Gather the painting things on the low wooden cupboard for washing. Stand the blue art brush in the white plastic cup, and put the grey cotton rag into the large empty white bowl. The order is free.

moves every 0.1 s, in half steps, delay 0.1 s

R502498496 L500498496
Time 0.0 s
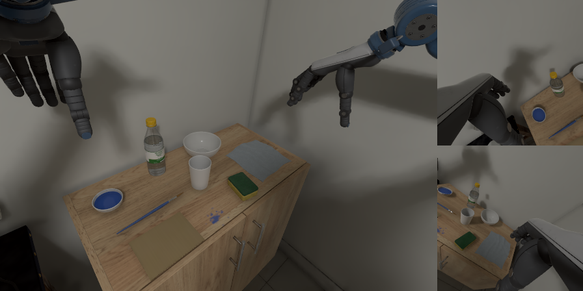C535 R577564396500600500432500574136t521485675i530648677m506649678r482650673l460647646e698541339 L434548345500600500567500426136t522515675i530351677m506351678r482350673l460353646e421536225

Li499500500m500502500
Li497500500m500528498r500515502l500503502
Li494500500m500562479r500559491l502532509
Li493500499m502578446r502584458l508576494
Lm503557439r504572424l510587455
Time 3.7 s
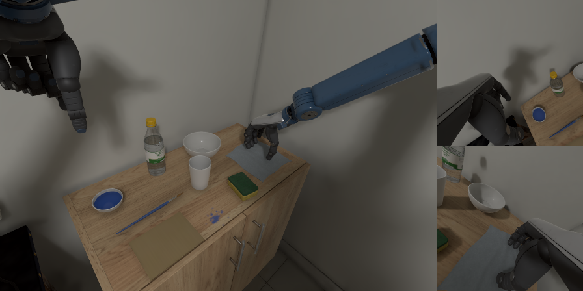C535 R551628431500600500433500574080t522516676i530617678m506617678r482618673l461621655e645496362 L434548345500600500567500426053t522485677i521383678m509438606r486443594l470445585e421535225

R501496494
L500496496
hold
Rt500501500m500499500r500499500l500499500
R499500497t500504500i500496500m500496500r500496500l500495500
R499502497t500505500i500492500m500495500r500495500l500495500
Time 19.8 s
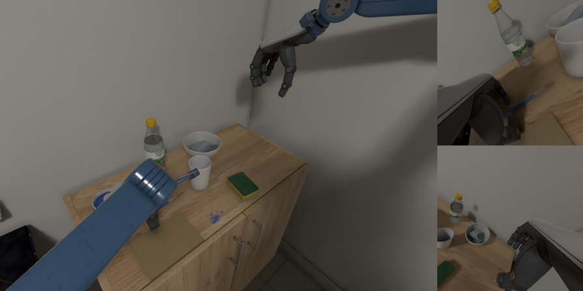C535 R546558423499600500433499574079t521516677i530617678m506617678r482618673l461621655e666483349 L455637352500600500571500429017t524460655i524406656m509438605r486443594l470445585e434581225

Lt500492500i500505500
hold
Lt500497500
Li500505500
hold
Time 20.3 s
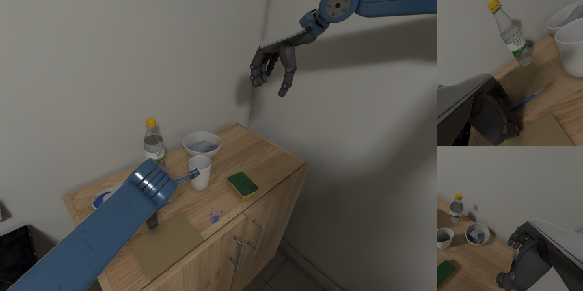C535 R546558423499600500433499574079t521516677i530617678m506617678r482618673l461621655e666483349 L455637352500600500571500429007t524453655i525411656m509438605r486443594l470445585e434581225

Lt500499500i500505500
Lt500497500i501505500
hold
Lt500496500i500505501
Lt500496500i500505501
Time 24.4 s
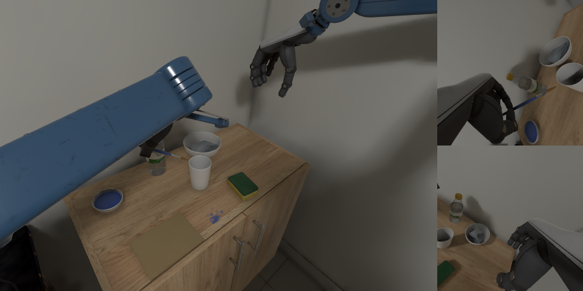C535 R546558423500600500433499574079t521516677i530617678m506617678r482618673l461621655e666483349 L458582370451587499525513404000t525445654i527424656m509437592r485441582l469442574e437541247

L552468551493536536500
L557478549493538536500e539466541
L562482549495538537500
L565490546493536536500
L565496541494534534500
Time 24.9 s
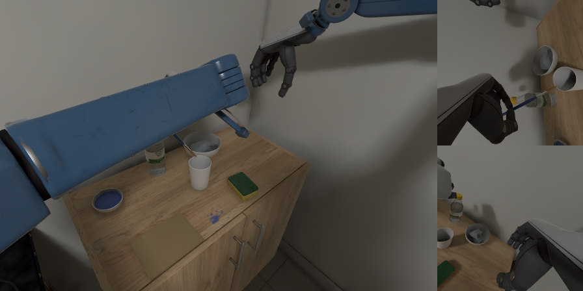C535 R546558423500600500433499574079t521516677i530617678m506617678r482618673l461621655e666483349 L470574385426567512490508401000t525445654i527424656m509437592r485441582l469442574e448532258

L557498534494530528500
L546502524497526523500e526488520
L526500511e518494514
L508500501501506503500
hold
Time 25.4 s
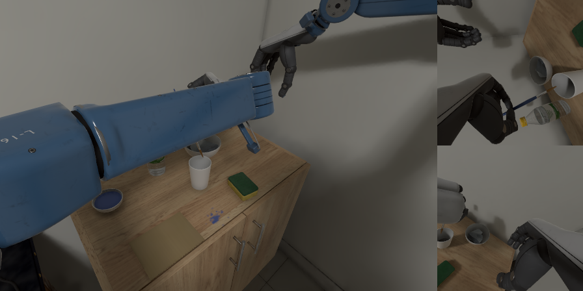C535 R546558423499600500433499574079t521516677i530617678m506617678r482618673l461621655e666483349 L481573393418551525471499404000t525445654i527424656m509437592r485441582l469442574e453529262

hold
hold
hold
L498518499
L494540499
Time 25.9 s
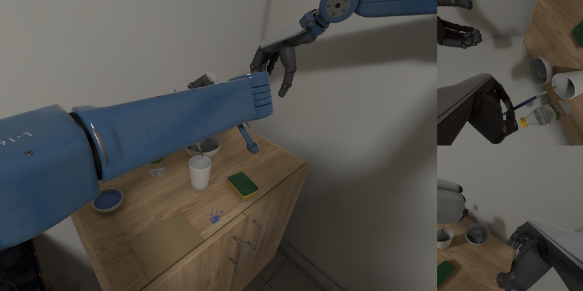C535 R546558423499600500433499574079t521516677i530617678m506617678r482618673l461621655e666483349 L481573393418552525470500405000t525445654i527424656m509437592r485441582l469442574e453530262

L496560498
L504566495
L511572494
L512572492e513576501
L512566492e515602496
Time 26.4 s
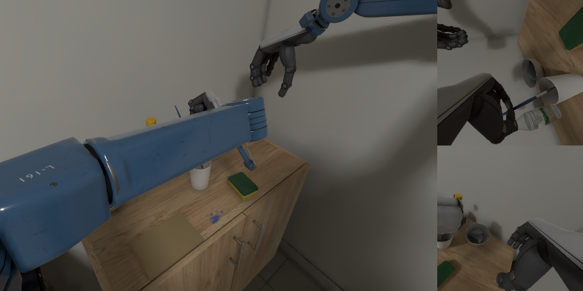C535 R546558423499600500433499574079t521516677i530617678m506617678r482618673l461621655e666483349 L482590393418552525470500404000t525445654i527424656m509437592r485441582l469442574e454542262

L510560491e516594494
L507548494
L506532496
L503516497
L502504496
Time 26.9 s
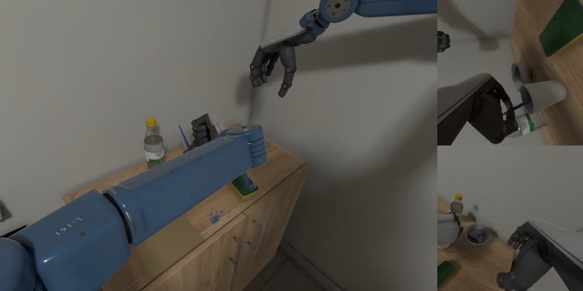C535 R546558423499600500433499574079t521516677i530617678m506617678r482618673l461621655e666483349 L484603392418552525470500405000t525445654i527424656m509437592r485441582l469442574e456556261

hold
Lt500498499i500504498r500499500
hold
Lt500499500i500502499
Lt500499500i501500500r500501500
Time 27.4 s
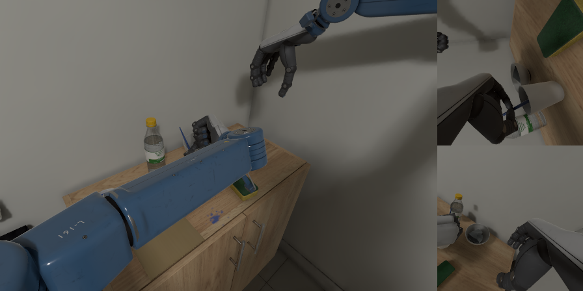C535 R546558423499600500433499574079t521516677i530617678m506617678r482618673l461621655e666483349 L484603392418552525470500405000t525446654i526424656m509437592r486440582l469442574e456556261

Lt500501500i500499500
Li500498500
Lt500502500
Lt500504500i499495500m500500503r500501503l500501502
Lt500507500i499492500m500501508r500503504l500500504
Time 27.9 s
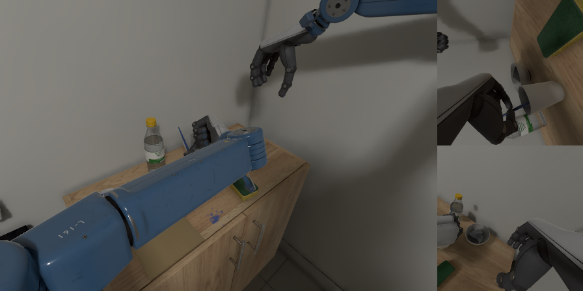C535 R546558423499600500433499574079t521516677i530617678m506617678r482618673l461621655e666483349 L484603392418552525470500405000t525447655i527422656m509437592r486441582l469442574e456556261

Lt500510500i499489500m500501505r500501508l500501505
Lt500507500i499492500m499500503
Lt500503500m499500503r500499505l500500504
Lm499501507r500500503l500500502
Lm500500503r500500503l501500502
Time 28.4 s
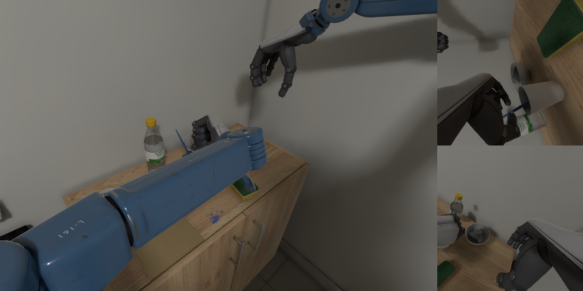C535 R546558423499600500433499574079t521516677i530617678m506617678r482618673l461621655e666483349 L484603392418552525470500405011t524456655i525411656m509438600r486443591l469443581e456556261

L509492495m500500503l501501502
L524482489m500500503r500500502
L543466481m500500503
L555450469l500501501
L553436458e503474508
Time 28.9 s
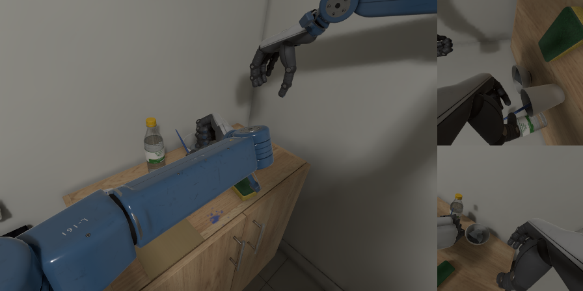C535 R546558423499600500433499574079t521516677i530617678m506617678r482618673l461621655e666483349 L489599390419552526470500405010t524456655i525410656m509438605r486443594l469444583e457554262

L540426443l501501501e494466504
L526420435e483464495
L518420429l501500501e480466491
L515420430e482464492
L513426434e483462493
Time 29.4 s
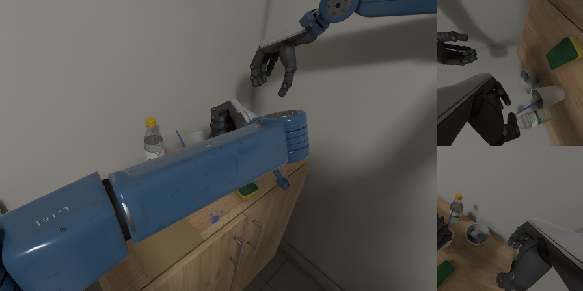C535 R546558423499600500433499574079t521516677i530617678m506617678r482618673l461621655e666483349 L498581375419552527469501405010t525456655i525410656m509438605r486443594l470445584e451546260

L512432442e489470495
L510446452e497476501
L505464467
L503482484
hold
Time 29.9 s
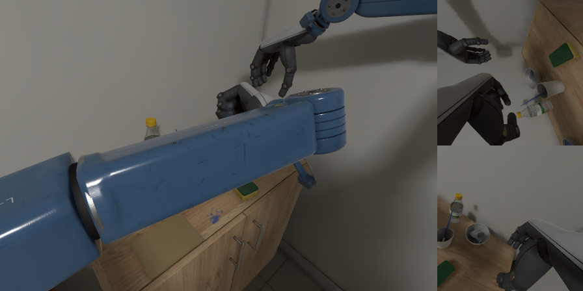C535 R546558423499600500433499574079t521516677i530617678m506617678r482618673l461621655e666483349 L501568364419552526469500405010t525456655i525410656m509438605r486443594l470444585e449540259

hold
hold
hold
hold
hold
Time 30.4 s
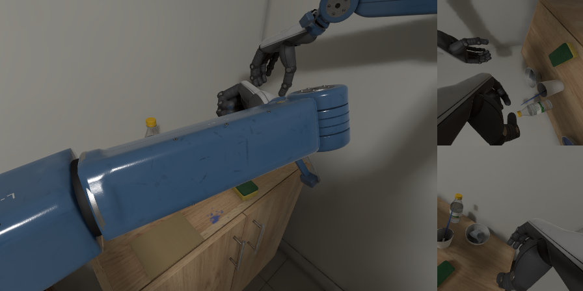C535 R546558423499600500433499574079t521516677i530617678m506617678r482618673l461621655e666483349 L501568364419552525470500405010t525456655i525410656m509438605r486443594l470444585e449540259

hold
hold
hold
hold
hold
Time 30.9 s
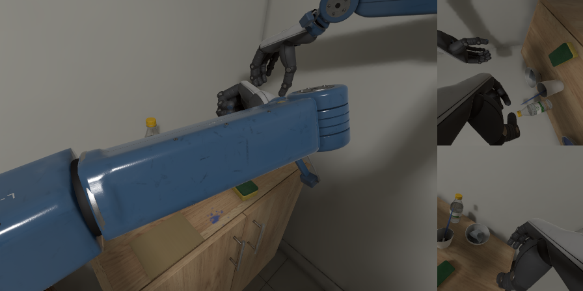C535 R546558423499600500433499574079t521516677i530617678m506617678r482618673l461621655e666483349 L501568364418552525470500405010t525456655i525410656m509438605r486443594l470444585e449540259

done
